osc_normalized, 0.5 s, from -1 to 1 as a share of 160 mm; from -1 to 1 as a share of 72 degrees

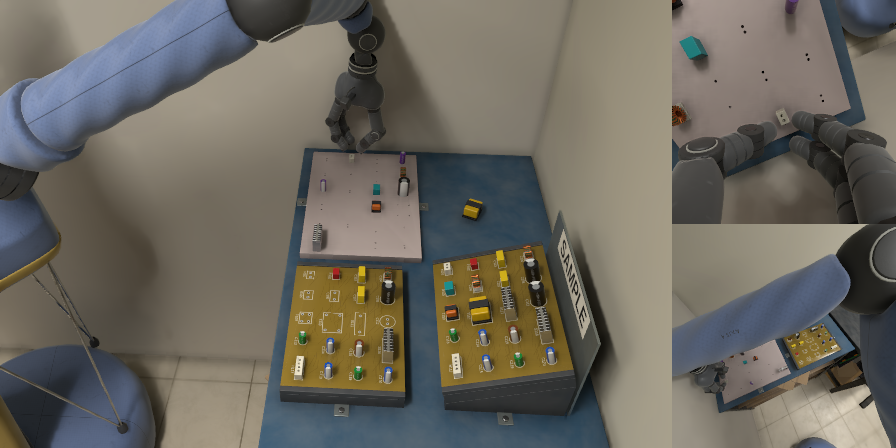R 754 -451 48, -5 5 -100, -22 97 6, 14, tips 0 -19 177, 15 18 178, -15 17 178. Base. Camera -195 -1270 928, 55 50 -67, 68 -73 0

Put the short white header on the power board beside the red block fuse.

[-0.006, -0.002, -0.043, 0.000, 0.000, 0.000, 0.81, 0.000, 0.000, 0.000, 0.000, 0.000, 0.000, 0.000, 0.000, 0.000, 0.000, 0.000, 0.000]
